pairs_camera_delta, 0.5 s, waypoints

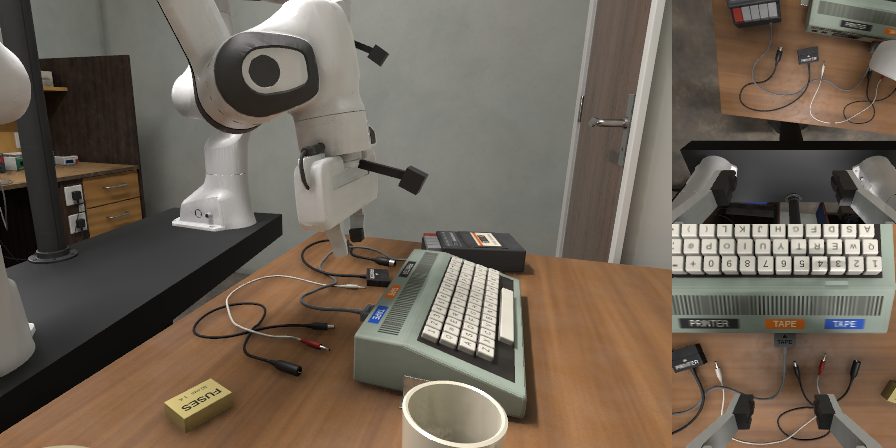R 17 19 578, 16 97 19, -35 23 -91, 50. L -20 -222 779, -1 97 25, -23 24 -94, 80. Camera 1046, 1 -97 -25

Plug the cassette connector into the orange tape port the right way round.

R: position x=-2 y=+0 z=+0 rotation rx=-0.1 ry=+0.1 rz=+0.2 | L: position x=+0 y=+0 z=+0 rotation rx=+0.0 ry=+0.0 rz=-0.1
